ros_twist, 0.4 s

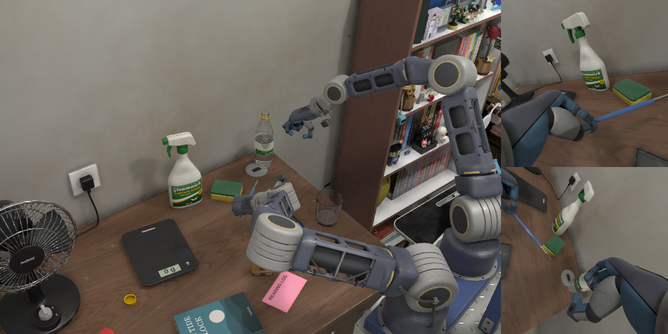R 790 -129 209, 0 0 -100, 91 41 0, 17, tips 14 19 91, 14 60 91, 5 36 62, -8 34 55. L 766 136 94, 34 -33 -88, -81 -58 -9, 0, tips 13 -31 104, 14 -43 105, 5 -38 53, -8 -37 47. Camera -73 1008 1263, 52 -56 -64, -72 -69 2

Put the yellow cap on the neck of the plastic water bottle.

right_twist: {linear: {x: 0.000, y: 0.000, z: 0.000}, angular: {x: 0.00, y: 0.00, z: 0.00}}
right_gripper: {position: 0.017}
right_thumb: {thumb_x: 0.000, thumb_y: 0.000, thumb_z: 0.000}
right_index: {index_x: 0.000, index_y: 0.000, index_z: 0.000}
right_middle: {middle_x: 0.000, middle_y: 0.000, middle_z: 0.000}
right_ring: {ring_x: 0.000, ring_y: 0.000, ring_z: 0.000}
left_twist: {linear: {x: 0.046, y: -0.069, z: -0.103}, angular: {x: -0.30, y: 0.03, z: -0.02}}
left_gripper: {position: 0.000}
left_thumb: {thumb_x: 0.000, thumb_y: 0.000, thumb_z: 0.000}
left_index: {index_x: 0.000, index_y: 0.000, index_z: 0.000}
left_middle: {middle_x: 0.000, middle_y: 0.000, middle_z: 0.000}
left_ring: {ring_x: 0.000, ring_y: 0.000, ring_z: 0.000}
